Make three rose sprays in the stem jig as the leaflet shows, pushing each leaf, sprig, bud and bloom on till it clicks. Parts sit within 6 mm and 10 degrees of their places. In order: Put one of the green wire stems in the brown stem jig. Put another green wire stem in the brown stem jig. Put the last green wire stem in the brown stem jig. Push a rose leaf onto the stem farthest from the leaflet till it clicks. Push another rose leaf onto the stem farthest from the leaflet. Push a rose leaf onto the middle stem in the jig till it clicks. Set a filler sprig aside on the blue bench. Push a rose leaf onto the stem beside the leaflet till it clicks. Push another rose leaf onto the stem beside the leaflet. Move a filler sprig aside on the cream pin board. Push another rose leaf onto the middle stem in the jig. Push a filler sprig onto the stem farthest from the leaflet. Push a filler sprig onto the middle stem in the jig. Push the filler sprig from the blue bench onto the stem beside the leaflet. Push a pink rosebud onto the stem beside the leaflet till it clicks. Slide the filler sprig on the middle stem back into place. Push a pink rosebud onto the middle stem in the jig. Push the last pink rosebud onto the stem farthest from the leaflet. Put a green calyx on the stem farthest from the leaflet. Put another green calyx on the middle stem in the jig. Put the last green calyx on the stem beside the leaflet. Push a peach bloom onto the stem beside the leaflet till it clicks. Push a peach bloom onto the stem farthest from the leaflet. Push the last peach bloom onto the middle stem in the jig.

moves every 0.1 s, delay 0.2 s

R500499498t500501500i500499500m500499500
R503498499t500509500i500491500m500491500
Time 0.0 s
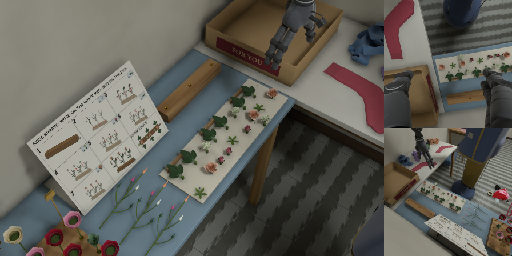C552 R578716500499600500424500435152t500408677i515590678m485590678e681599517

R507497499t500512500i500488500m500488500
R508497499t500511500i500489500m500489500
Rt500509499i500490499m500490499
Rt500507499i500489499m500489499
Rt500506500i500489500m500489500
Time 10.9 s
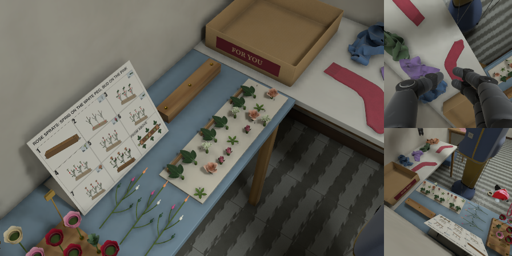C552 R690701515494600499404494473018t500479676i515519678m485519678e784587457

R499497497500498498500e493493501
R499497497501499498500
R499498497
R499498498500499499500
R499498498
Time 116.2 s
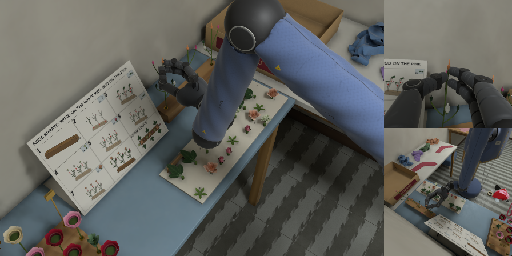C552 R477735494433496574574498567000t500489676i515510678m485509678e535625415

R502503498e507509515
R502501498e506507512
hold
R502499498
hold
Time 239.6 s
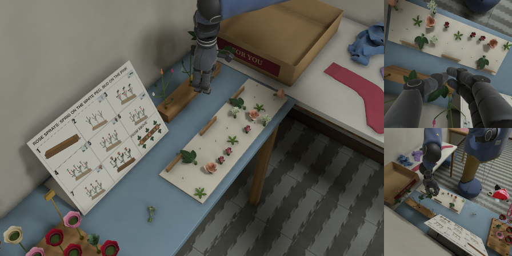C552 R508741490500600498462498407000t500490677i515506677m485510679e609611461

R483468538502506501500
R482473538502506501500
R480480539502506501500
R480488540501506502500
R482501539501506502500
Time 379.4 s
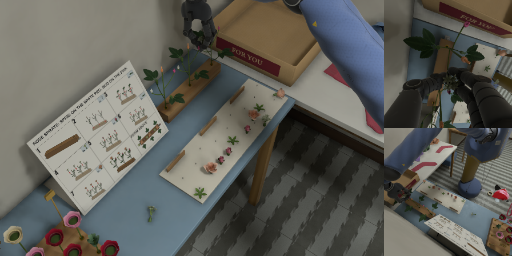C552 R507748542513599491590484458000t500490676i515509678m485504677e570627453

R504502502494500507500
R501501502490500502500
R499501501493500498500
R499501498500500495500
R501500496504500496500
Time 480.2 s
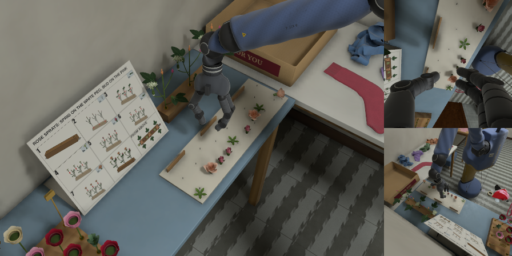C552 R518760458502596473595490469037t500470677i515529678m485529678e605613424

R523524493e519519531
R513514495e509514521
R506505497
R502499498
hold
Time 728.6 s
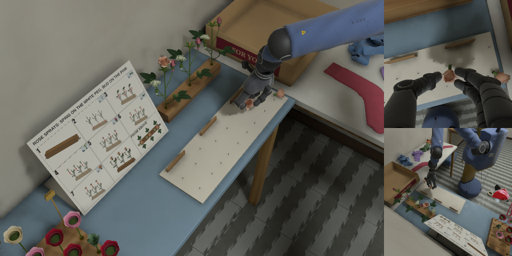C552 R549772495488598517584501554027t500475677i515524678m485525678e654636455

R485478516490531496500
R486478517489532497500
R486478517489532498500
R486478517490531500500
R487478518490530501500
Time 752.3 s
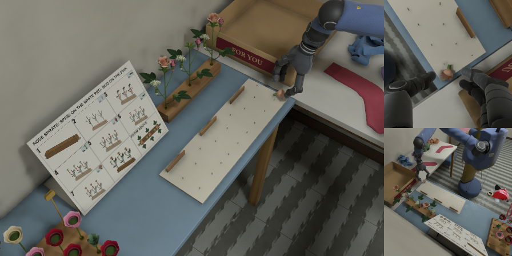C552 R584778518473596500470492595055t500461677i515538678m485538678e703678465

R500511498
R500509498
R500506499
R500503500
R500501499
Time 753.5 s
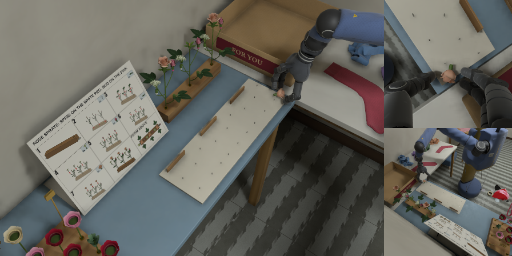C552 R584785518473596500470492595053t500462677i515537678m485537678e703682467

Rt500512500i500487500m500488500
Rt500511500i500493500m500488500
Rt500500499i500494500m500501500
Rt500503498i500497498m500497498
Rt500505498i500496498m500496498
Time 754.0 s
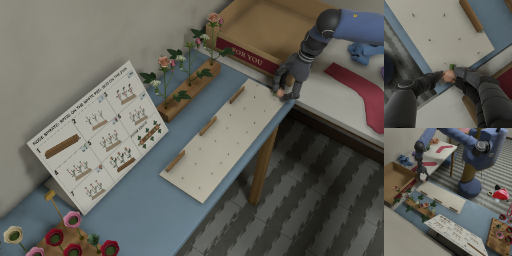C552 R584785518473596500470491595029t500473677i515523679m485526679e703682467

Ri500498499m500496499
Rt500505499m500498499
Rt500504499i500498499
Rm500497499
hold
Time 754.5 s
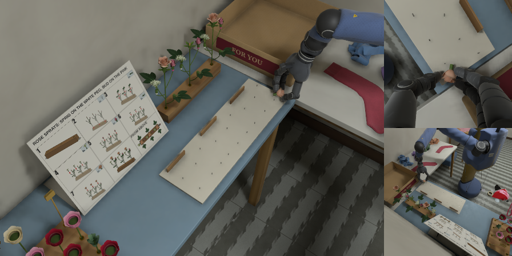C552 R584785518473596500470492595027t500475677i515523679m485526678e703682467

hold
hold
hold
hold
hold
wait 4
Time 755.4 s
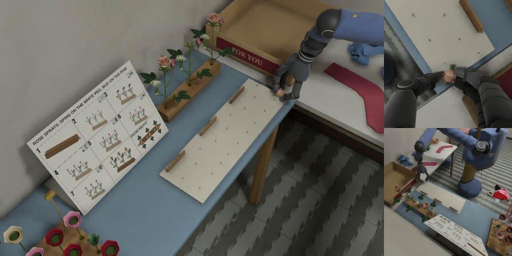C552 R584785518473596500470492595026t500475677i515522678m485525678e703682467

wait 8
R499498499
R499497499
R500495499
R500492499
R499489498
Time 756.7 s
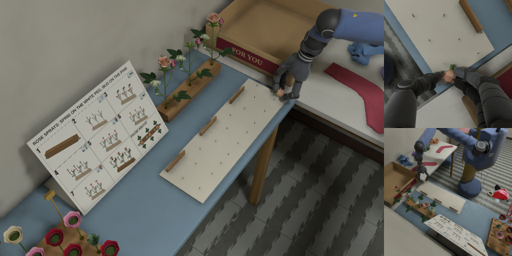C552 R584785518473596500470492595026t500475677i515522678m485525678e703681466

R497487497
R496485496
R496484494
R496485494
R497488495
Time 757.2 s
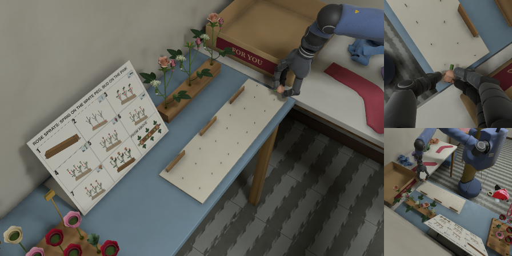C552 R583778517473596500470491595026t500475677i515522678m485525678e703678465

R497492497
hold
hold
hold
hold
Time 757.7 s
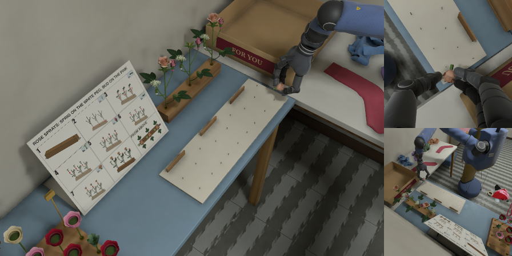C552 R582775516473596500470492595026t500476677i515522678m485525678e702677465

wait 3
R495494500501496497500
R490489501501491494500
R483483502502486490500e454478512
R479478503503482488500e444474512
R476477503504481487500
R476477502505481488500t500503499
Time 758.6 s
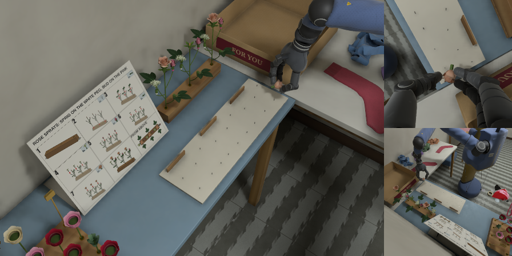C552 R578770517483598499455493589025t500476677i515522678m485525678e687667468

R475477502506480488500t500504499i500497500m500497500
R475477503507480488500
R472476503508480488500
R471476503509479489500t500504499i500496499m500496499
R469476503511476489500
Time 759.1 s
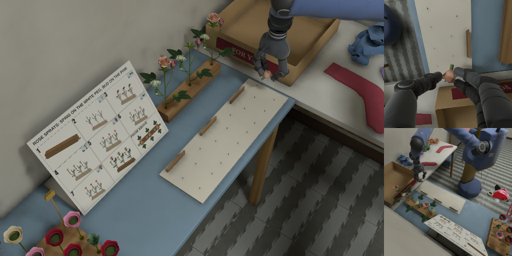C552 R564757520505599509423498564025t500476677i515522678m485525678e657650465

R469476504513475489500
R469476503514475490500
R469477503515474491500
R468476504517474493500
R467476505517474495500
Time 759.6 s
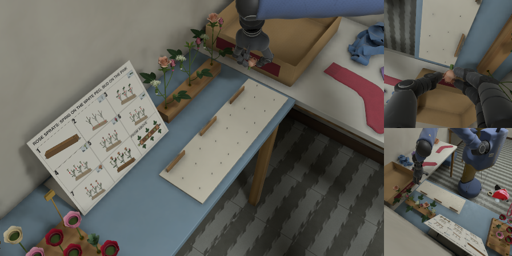C552 R549747522514593533404504529024t500477677i515521678m485524678e636636457

R468476505517475497500
R469478505517475499500e503496497
R469478504517475501500e513503503
R472480504516476502500e523516515
R477482504515478503500e528519517
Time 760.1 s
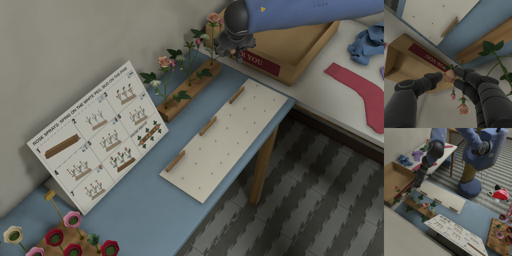C552 R531735525498578562402510485023t500477676i515521678m485524678e634630451

R479485505514479504500
R480484504514479505500
R478482504514478507500
R477481505514478508500
R478481505512479508500
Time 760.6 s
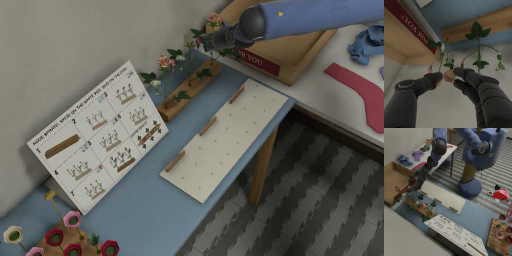C552 R517726527468559574414514451023t500477676i515521678m485524678e649636456

R482484504509483507500e535534520
R489489503506489506500e529539523
R495495501503494504500e517529517
hold
Rt500502499i500498499m500498499
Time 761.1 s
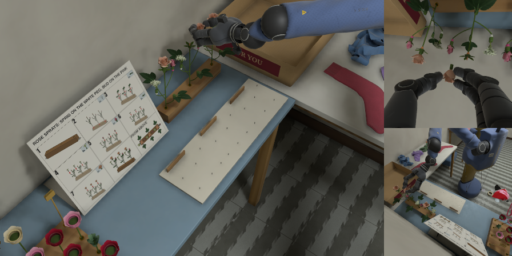C552 R507719530442543570429515432023t500477676i515521678m485524678e663649464

hold
hold
hold
hold
hold
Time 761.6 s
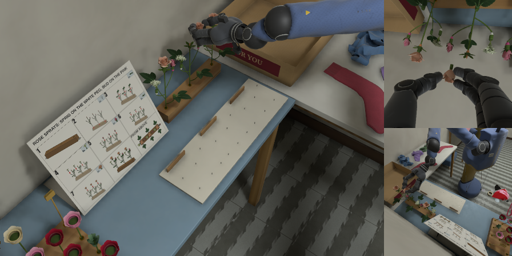C552 R507718530441542569429515431023t500477676i515521678m485523678e664649464

R498499497
R494500495
R490502493
R486503492
R485503490
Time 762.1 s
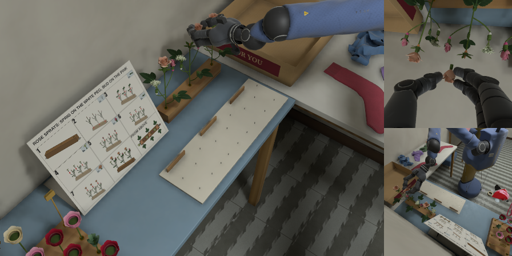C552 R504719528441542569429514431023t500476676i515521678m485523678e661650465

R486504490
R489502493
R493500495
R497499497
hold
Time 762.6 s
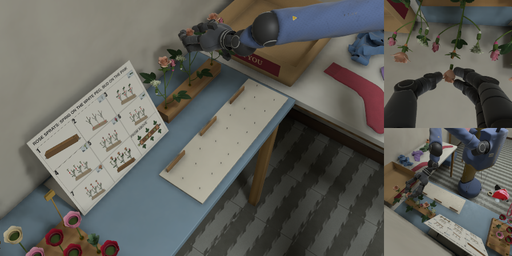C552 R498721525441542569429514431023t500476676i515521678m485523678e655651466

hold
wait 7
R502498499
hold
hold
R500499499
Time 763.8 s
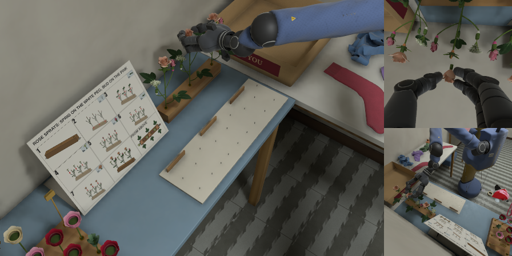C552 R498721524441542569429514431023t500476676i515521678m485524678e655651466

hold
R501500499
R502501500500500501500
R503503500500500502500
R504504501499500503500
R504503500
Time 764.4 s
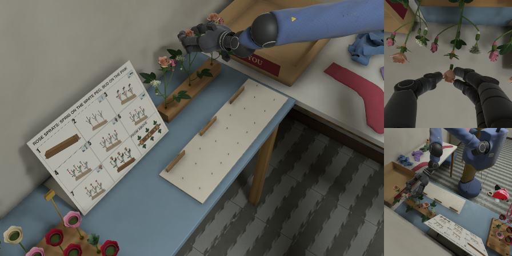C552 R498722525441541569429514431023t500476676i515521678m485524678e655652467

R503501500500500502500
hold
hold
R500499499
hold
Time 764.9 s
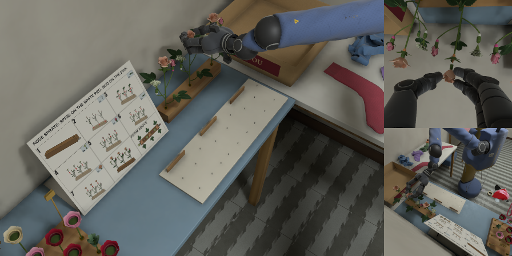C552 R499724525439540569429511431023t500476676i515521678m485524678e657653467

hold
hold
R501498498
hold
hold
R500499498
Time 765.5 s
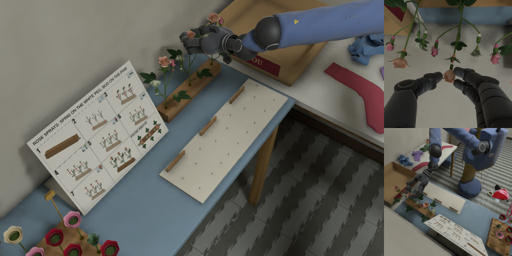C552 R499724525439540569429511431023t500476676i515521678m485524678e657653467

hold
hold
R501498499
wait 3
R501499499
R501500499
R500501499
R500501499
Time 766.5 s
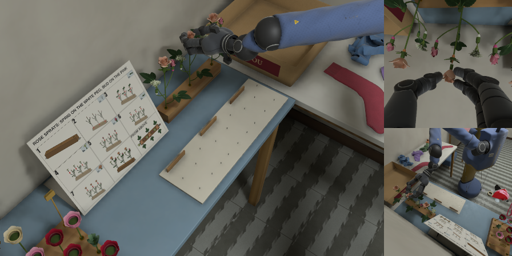C552 R499724525439540569429511431023t500476676i515521678m485524678e657653468

R500501499
R501500499
hold
hold
hold
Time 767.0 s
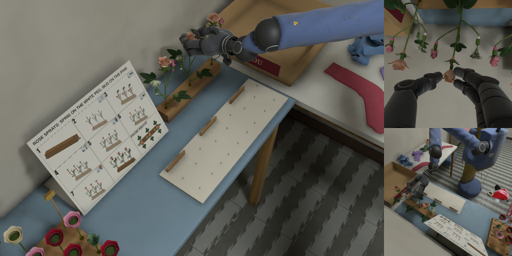C552 R499725525439540569429511431023t500476676i515521678m485524678e657654468

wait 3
R500499499
hold
R500500499
R501501499
hold
hold
R500499499
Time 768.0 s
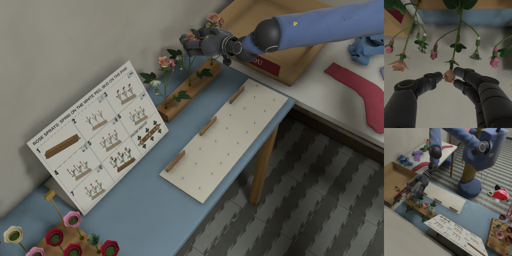C552 R499726525439540569429511431023t500476676i515521678m485524678e657654468

hold
hold
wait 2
Ri500497499
R501499499
hold
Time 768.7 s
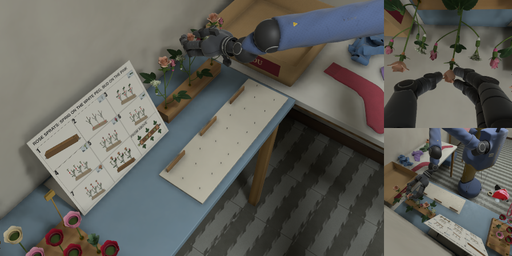C552 R499726525439540569429511431023t500476676i515521678m485523678e657654468

Rm500497499
R500500499
hold
R501500499499500501500
R501500500498500501500
R500499500497500499500
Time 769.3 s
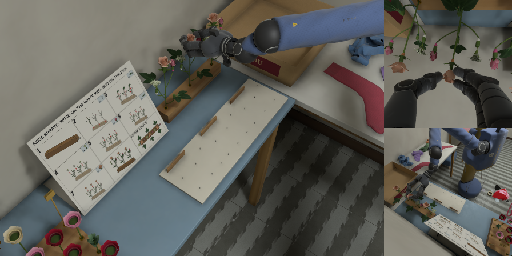C552 R499727525439540569429510431023t500476676i515521678m485523678e657654468

R499499500497500497500
R499499499501500496500
R500499498505500496500m500498500
R500500497506500500500t500504499i500498500
R501500497505500504500m500498500
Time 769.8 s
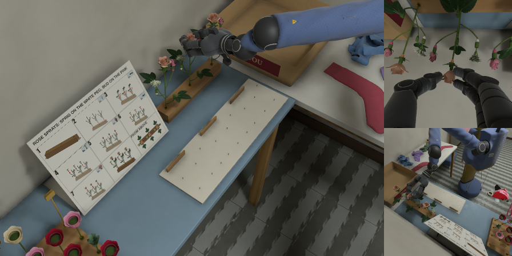C552 R499727525441543568429512431023t500476676i515520678m485523677e655653468

R503500498502500506500m500497499
R503499500499500506500t500504499i500497499
R502498501495500503500m500496499
R501498501494500500500t500503499i500498499m500497499
R500498499498500497500i500499500
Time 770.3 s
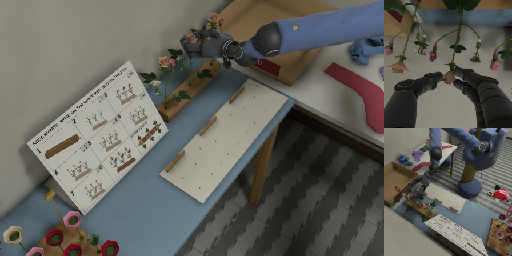C552 R499728525438537569428509431022t500477676i515519678m485523678e658656469

R499498498502500497500
R499498498503500498500t500502500
R500498499501500499500
hold
hold
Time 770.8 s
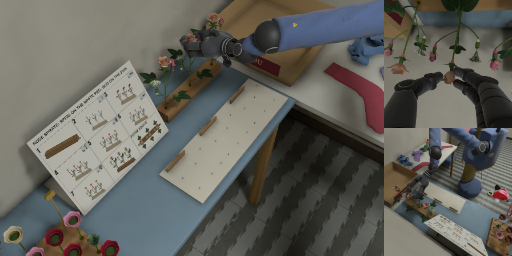C552 R499728525439540569429511431022t500477676i515520678m485523678e657654468

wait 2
R500497499
R500495499
R500494499
R501495499
R501496499
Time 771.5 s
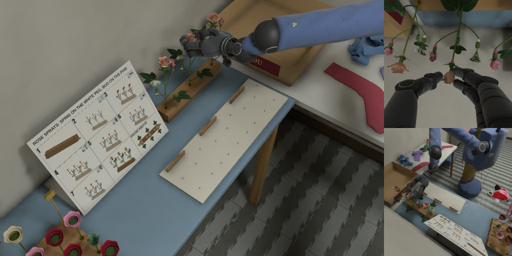C552 R499727525439540569429511431022t500477677i515520678m485523678e657654468

hold
hold
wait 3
R500500499
R500502499
R501502499
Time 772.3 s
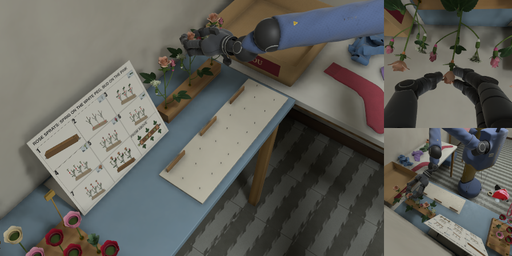C552 R499726525439540569429511431022t500477677i515520678m485523678e657654468

R501502498
hold
hold
hold
Rt500501500i500499500m500499500
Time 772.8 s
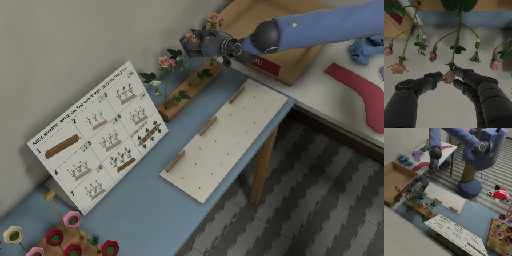C552 R499728525439540569429511431022t500477677i515520678m485523678e657654468

Rt500501500i500499500m500499500
Rt500498500i500502500m500502500
Rt500497500i500503500m500503500
Rt500496500i500505500m500504500
Rt500492500i500510500m500508500
Rt500492500i500510500m500508500
Rm500505500
Ri500504500
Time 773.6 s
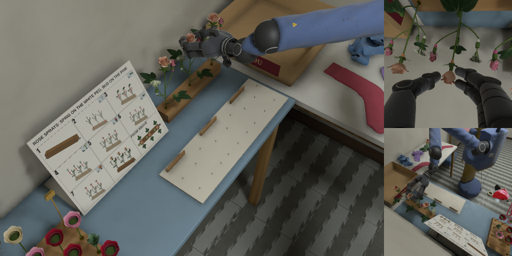C552 R499728525439540569429511431038t500469677i515528678m485530678e657654468

hold
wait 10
Rt500493499i500507500m500507500
hold
Rt500494500
hold
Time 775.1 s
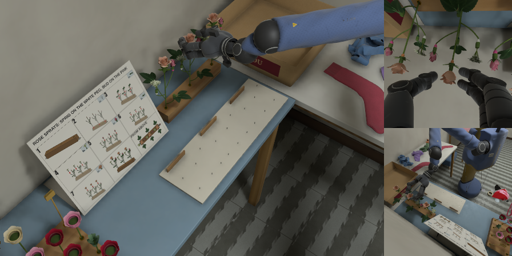C552 R499728525439540569429511431055t500460676i515538678m485538678e657654468

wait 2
R502497498
R504496495
R507493491
R511491486
R513489483
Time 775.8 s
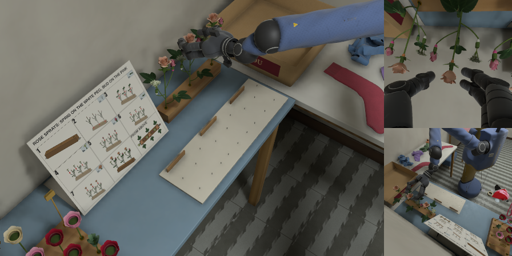C552 R501727524439540569429511431058t500459677i515539678m485539678e658654468

R514489483
R511488484499499499500
R507488485496497497500e513511504
R500489487493494494500e511518509
R492489490489490490500e501511506
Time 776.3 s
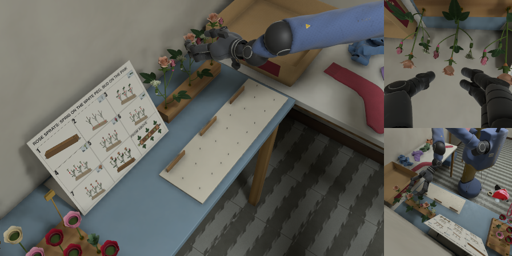C552 R506722516439541568430511430058t500459677i515539678m485539678e665652465

R487489491486488487500e492508507
R485489491486487487500e484508508
R484491491486487486500e474501506
R483491492487487485500
R482492490487486484500
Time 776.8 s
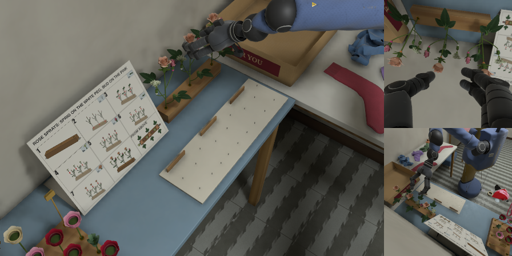C552 R501718511439565545446508416058t500459677i515539678m485539678e661655468

R481494490488486483500
R481495490489487483500e440495500
R480496489491489485500e438505504
R479498488493490487500e438508503
R474498484495493490500e441502496
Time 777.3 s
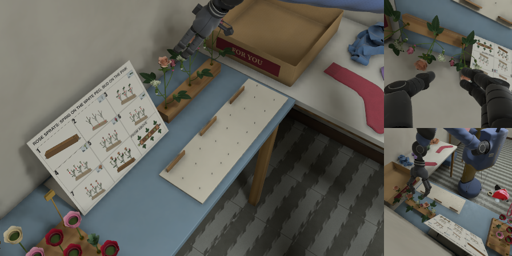C552 R491716505456589514472501404058t500459677i515539678m485539678e636650467

R468498479497496494500e448497491
R471497480e462491487
R479497485e476488487
R491497492e488492492
R498497498
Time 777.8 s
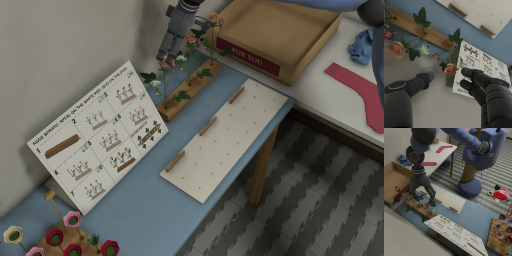C552 R478716496465594506479498402058t500459677i515539678m485539678e615646461

hold
hold
hold
hold
hold
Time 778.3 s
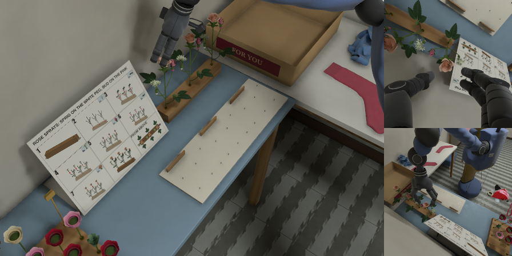C552 R476715495465593506479498402058t500459677i515539678m485539678e614645460

R502498499
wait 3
R503498499
hold
R502497500
hold
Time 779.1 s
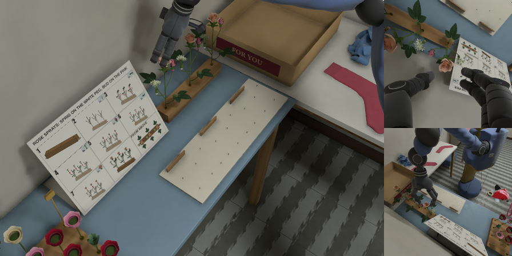C552 R477715495465593506479498402058t500459677i515539678m485539678e615645460

hold
R502501499
R502505500
R502510501
R502513501
